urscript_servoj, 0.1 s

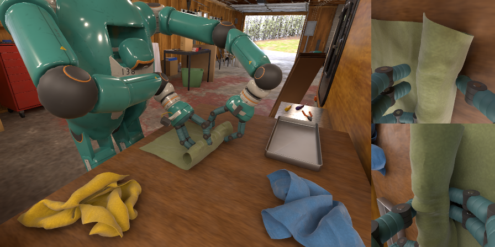R joints 65 31 -85 119 10 -96 -78, 429 -32 834, 74 0 -68, -68 -1 -74, 27, tips 0 -22 145, 12 23 147, -12 23 147. L joints 86 26 -89 56 -65 92 44, 438 77 836, -51 -1 -86, 86 1 -51, 52, tips 0 35 145, 12 -34 146, -12 -34 146. Torso joints 484. Base. Camera 655 -511 1138, -47 78 -41, 85 53 3
servoj([1.1300, 0.5371, -1.4882, 2.0709, 0.1771, -1.6774, -1.3694]) # right
rq_move(199) # right
set_thumb([0.000, -0.022, 0.145]) # right
set_index([0.012, 0.023, 0.147]) # right
set_middle([-0.012, 0.023, 0.147]) # right
servoj([1.5050, 0.4535, -1.5607, 0.9728, -1.1289, 1.6038, 0.7711]) # left
rq_move(150) # left
set_thumb([0.000, 0.035, 0.145]) # left
set_index([0.012, -0.034, 0.146]) # left
set_middle([-0.012, -0.034, 0.146]) # left
set_torso([0.484])
set_base([0.000, 0.000, 0.0000])

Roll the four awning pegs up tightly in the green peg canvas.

servoj([1.1299, 0.5371, -1.4867, 2.0707, 0.1796, -1.6778, -1.3698]) # right
rq_move(230) # right
set_thumb([0.000, -0.010, 0.142]) # right
set_index([0.012, 0.012, 0.144]) # right
set_middle([-0.012, 0.011, 0.144]) # right
servoj([1.5055, 0.4525, -1.5612, 0.9703, -1.1299, 1.6035, 0.7706]) # left
rq_move(157) # left
set_thumb([0.000, 0.032, 0.145]) # left
set_index([0.012, -0.031, 0.146]) # left
set_middle([-0.012, -0.031, 0.146]) # left
